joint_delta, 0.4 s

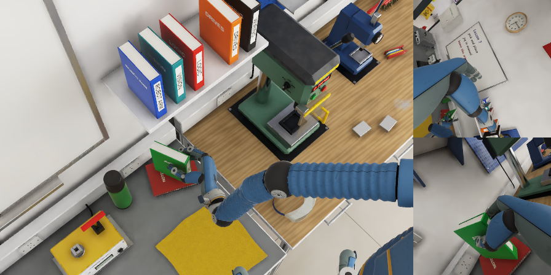R joints 69 10 10 51 52 70 58, 794 -593 170, 88 -36 -32, -37 -93 5, 34, tips 27 44 198, 37 104 200, 7 103 199, -22 102 194. L joints 154 57 76 134 73 36 -14, 478 9 1104, 19 -98 -3, -97 -19 18, 154, tips 26 17 196, 37 -167 199, 7 -168 200, -22 -169 194. Torso joints 607. Camera 611 183 1942, 3 -45 -89, -100 -7 -1

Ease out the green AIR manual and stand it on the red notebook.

R482498500475499494493504t500497500i500502500m500502500r500503500 L499500500500499499500500
